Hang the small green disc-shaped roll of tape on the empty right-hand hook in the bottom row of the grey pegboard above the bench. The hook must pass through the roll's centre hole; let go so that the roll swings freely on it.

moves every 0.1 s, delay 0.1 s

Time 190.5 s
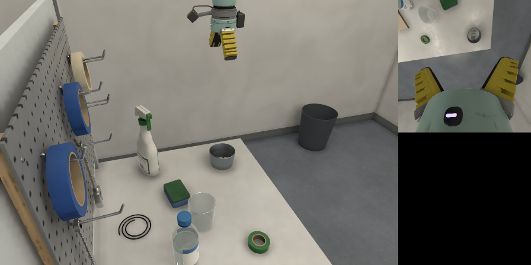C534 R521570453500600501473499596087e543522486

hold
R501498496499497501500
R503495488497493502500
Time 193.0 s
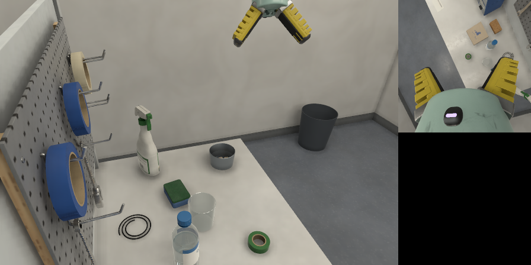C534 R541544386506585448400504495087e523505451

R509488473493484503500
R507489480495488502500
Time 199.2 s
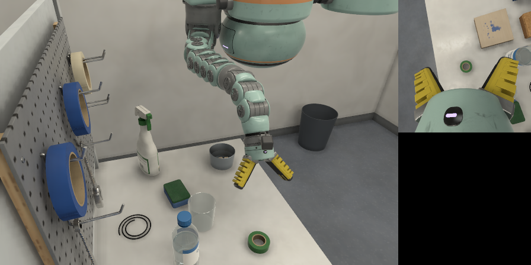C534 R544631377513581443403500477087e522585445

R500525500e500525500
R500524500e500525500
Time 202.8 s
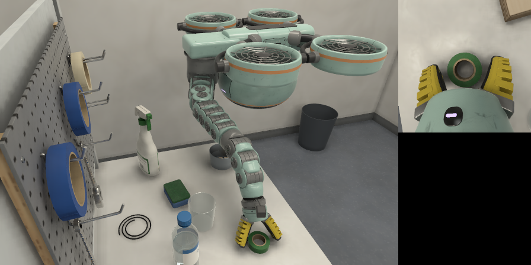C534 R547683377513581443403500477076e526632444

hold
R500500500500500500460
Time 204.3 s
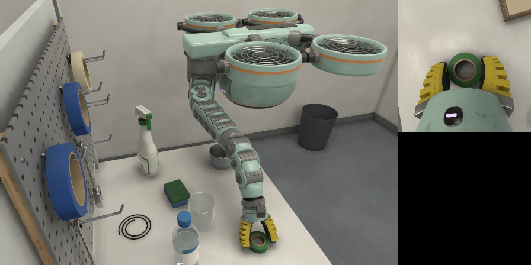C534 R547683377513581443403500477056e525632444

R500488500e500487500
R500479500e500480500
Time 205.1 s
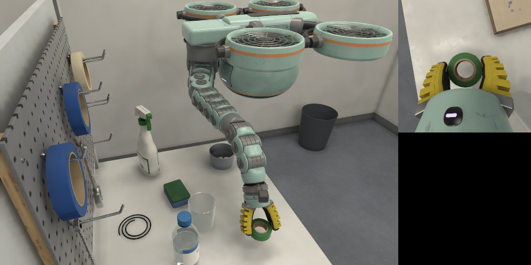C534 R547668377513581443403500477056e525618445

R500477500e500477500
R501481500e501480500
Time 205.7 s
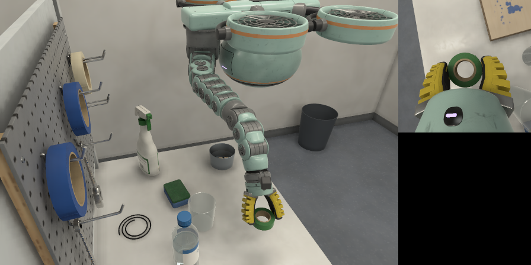C534 R547658377513581443403500477056e526607444

hold
hold
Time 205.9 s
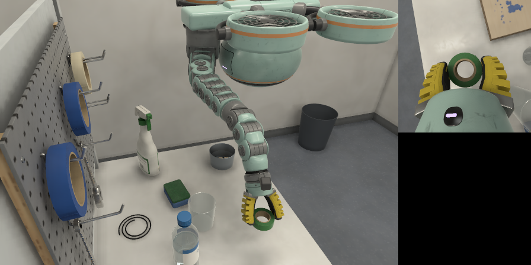C534 R547658377513581443403500477056e526607444

R494489498497504501500
R489479497494508502500
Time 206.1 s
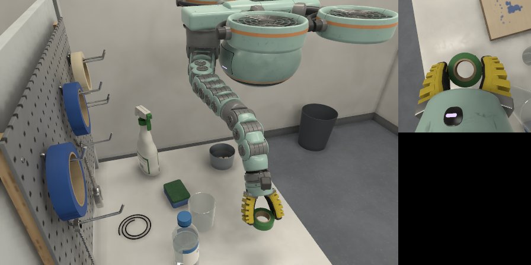C534 R547658377513581443403500477056e525607445

R482468496491512503500
R478463496489514504500
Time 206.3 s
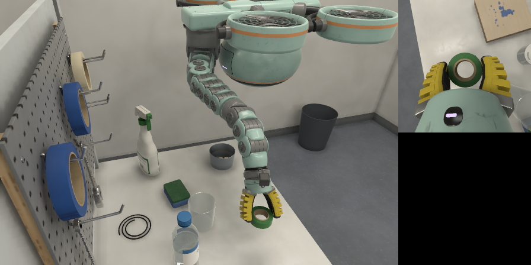C534 R545654376509579439402498482056e525606446

R474461499488516505500e496499512
R473461502487517504500e498501514
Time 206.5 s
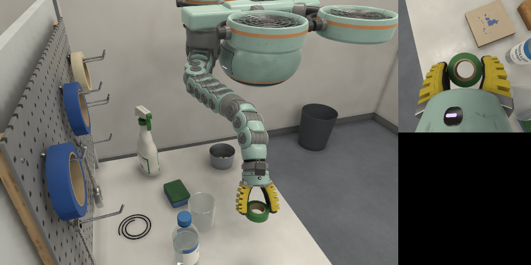C534 R540644375499573432400494494056e523605449

R472463506487517504500
R472462507487516504500e507509515
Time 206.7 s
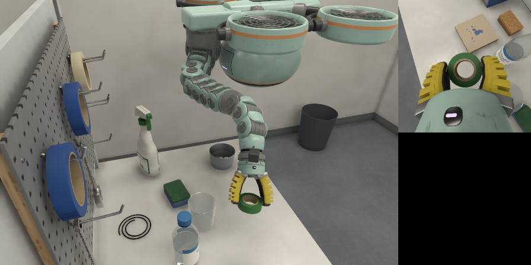C534 R534637376490566426401491506056e523606452

R471465509488516505500e518517513
R470468511488516504500e525521511
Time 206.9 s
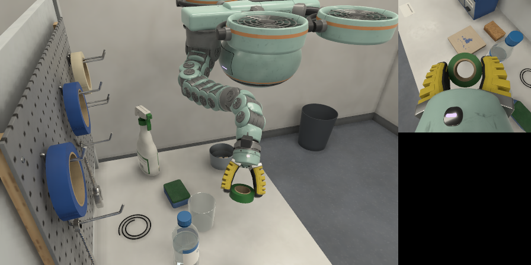C534 R529629377480559422402490517056e525609455

R468471515488517505500e527520511
R467471517488517506500e522514511
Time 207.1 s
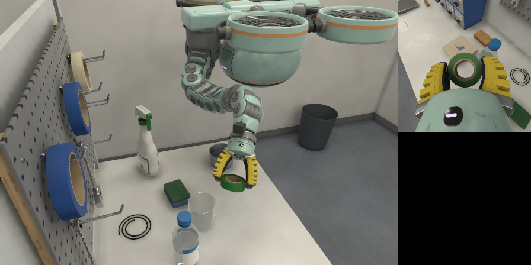C534 R522622379471552420405490529056e530613458

R468471519488517506500e519511510
R467472521488517505500
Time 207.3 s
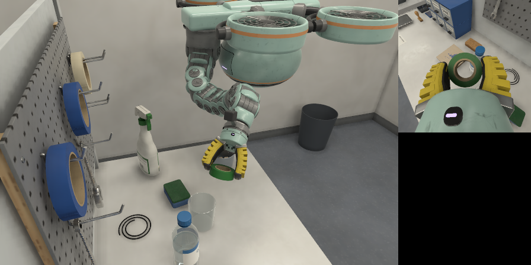C534 R515616383460544420409490540056e533615460

R467474522488517505500
R467477523488517505500
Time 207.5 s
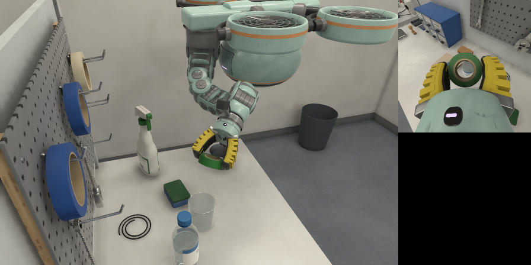C534 R509611387450537422414491551056e535616461

R466478525487517505500
R466479526487517505500
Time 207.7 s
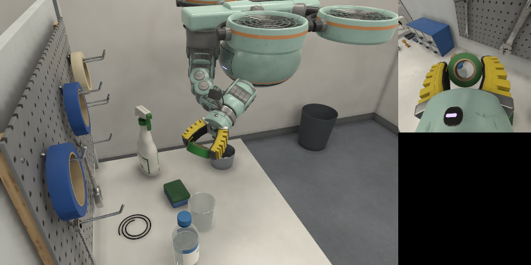C534 R502606392440529425421494561056e536618462

R466480527488517505500
R467482528488517505500
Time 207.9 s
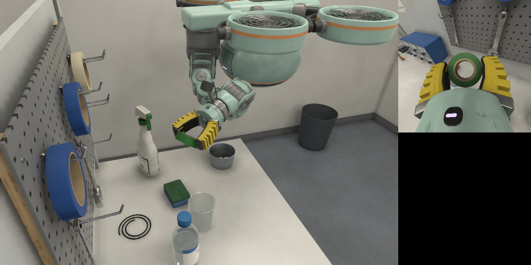C534 R495602397431520430429498570056e536619463

R466484529488517505500
R465486530488517506500
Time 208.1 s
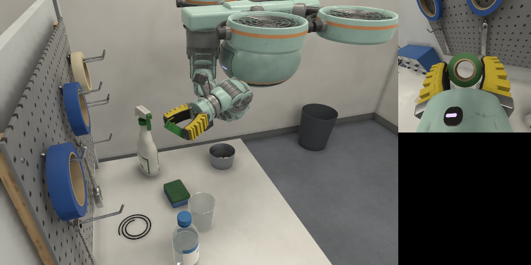C534 R490599401425515435435501576056e536620463

R465488530488517505500
R466489532487516505500
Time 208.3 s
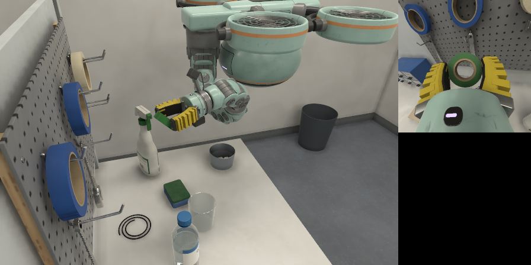C534 R481596408416505446446506584056e533624462

R466491532488516505500
R466493532488516505500
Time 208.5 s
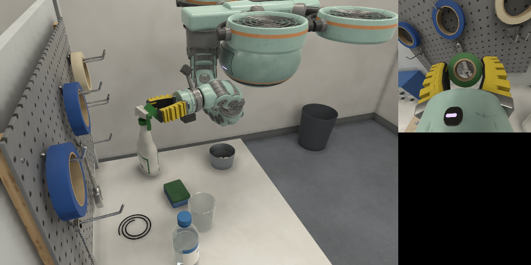C534 R474594415411498455455513588056e529627462

R466494533488517504500
R466496534487517504500
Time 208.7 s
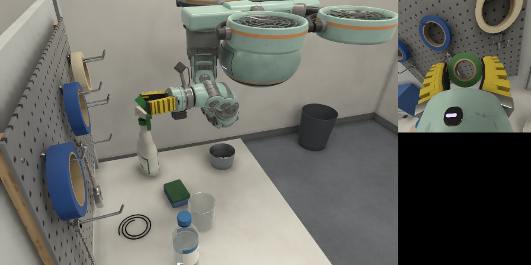C534 R467592421406492466465519592056e524629461

R466498534487517504500
R467499533488516504500
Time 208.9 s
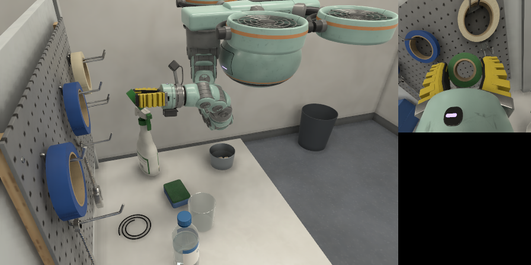C534 R460592428403487478475527593056e519632461

R473500528490513504500
R481500520493510503500
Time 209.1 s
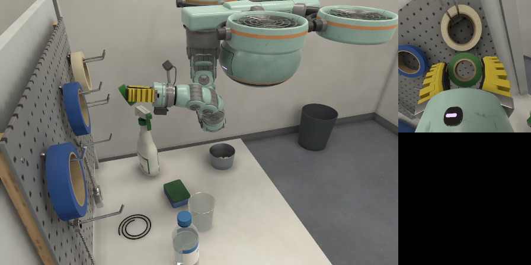C534 R455591432402484487482532593056e516633461

R490501511
R496500504499502500500
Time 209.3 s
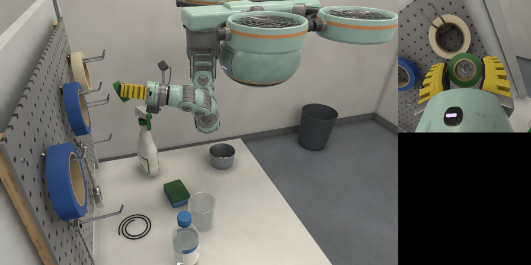C534 R450591437402480496489537592056e511634462

hold
hold
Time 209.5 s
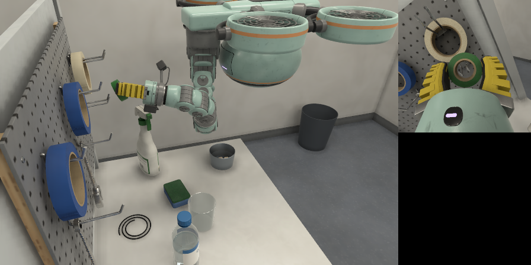C534 R449591438402481497489538592056e510634461

hold
R498501495500501500500
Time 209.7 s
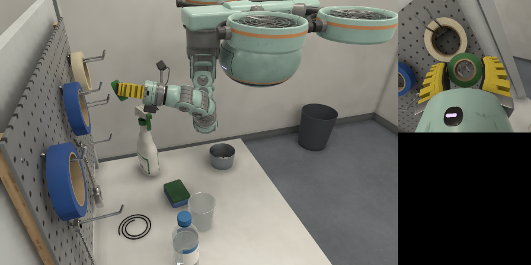C534 R449591438402481497489538592056e510634461

R495502492500502501500
R492502492
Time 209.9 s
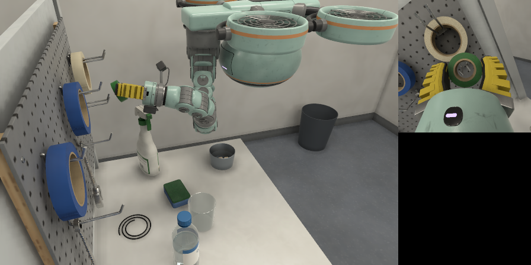C534 R448592436402480498491538592056e509634460

R491502496
R491502498
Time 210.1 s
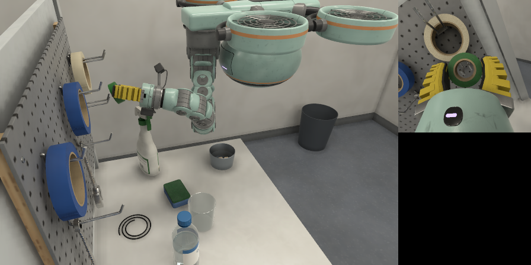C534 R447592435402480498491538592056e508634460

R492502498
R491504498
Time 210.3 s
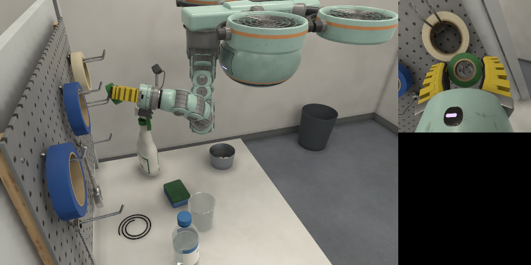C534 R445593435402480498491538592056e507634460

R491506498
R490507497
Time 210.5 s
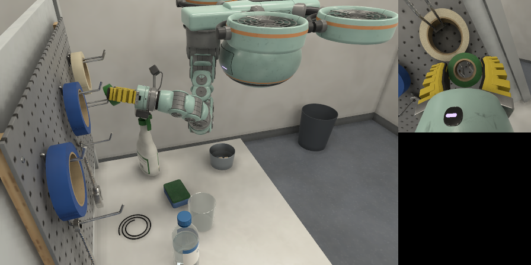C534 R443594434402480498491538592056e505635460

R490507497
R489507497
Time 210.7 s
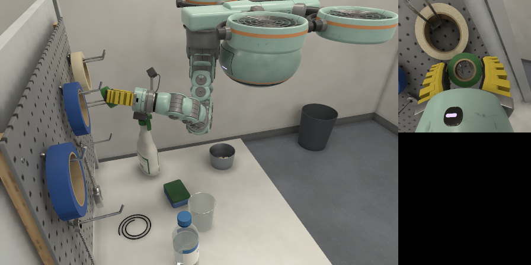C534 R442595434402480498491538592056e504635460

R489508497
R489509497
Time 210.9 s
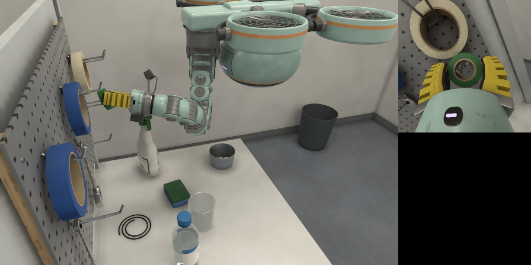C534 R439597433402480498491538592056e502636460

R489509496
R493506497
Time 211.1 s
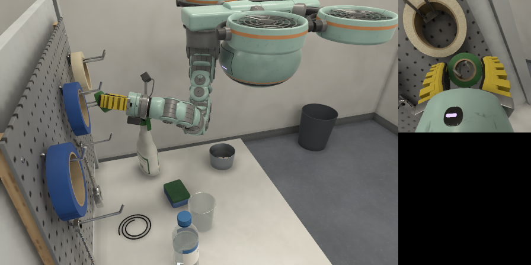C534 R437599432402480498491538592056e500637461

R497502499
hold
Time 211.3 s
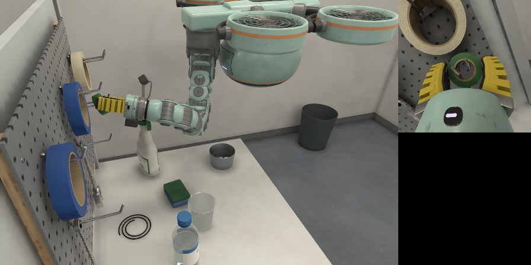C534 R436600432402480498490538592056e500637461

hold
hold
R500500500500500500530
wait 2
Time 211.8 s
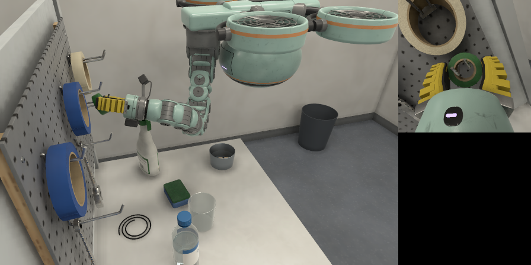C534 R436600432402480498490538592056e500637461

hold
hold
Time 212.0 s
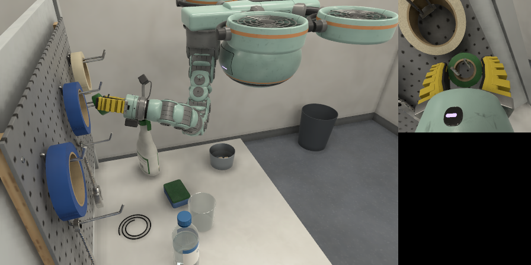C534 R436600432402480498490538592064e500637461

hold
hold
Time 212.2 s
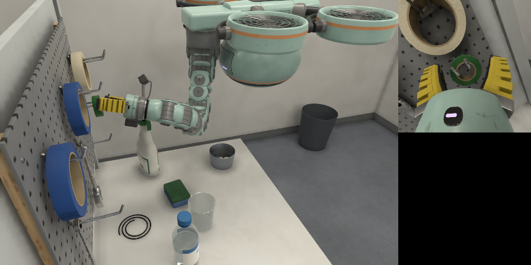C534 R436600432402480498491538592076e500637461

hold
R508498502
